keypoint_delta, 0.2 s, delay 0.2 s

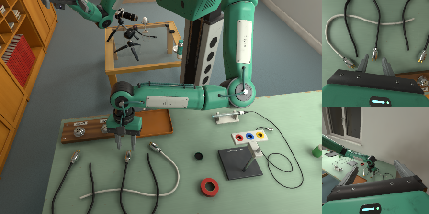R -313 302 706, 54 7 -84, -78 -34 -53, 110. L -126 654 378, -3 96 -28, -99 0 12, 41. Camera 731, 0 76 65, 100 0 0

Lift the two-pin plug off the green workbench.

R500500500 L501504500500500499500500499
